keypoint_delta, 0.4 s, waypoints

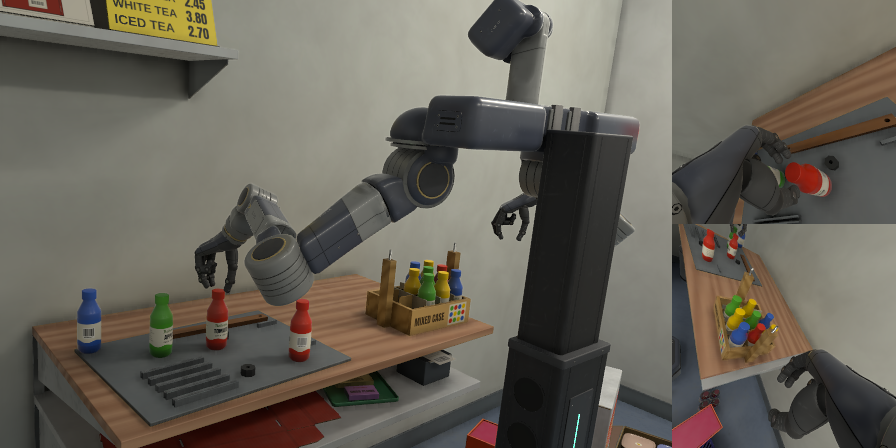R 558 318 1700, 0 100 0, -98 0 18, 38, tips 15 21 124, 24 73 125, 7 73 125, -9 40 66, -21 39 60. L -241 400 1258, 0 100 0, 85 0 -52, 38, tips 15 -20 124, 24 -73 126, 6 -73 125, -10 -40 66, -22 -39 59. Base. Camera 564, 1 19 98, 100 -8 0

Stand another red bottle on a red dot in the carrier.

R501501501504499498495499500t500500500i500499500m500499500r500500499l500500499 L500522502485500509515500491t500492500i500512500m500509500r500501499l500500500 B500500500
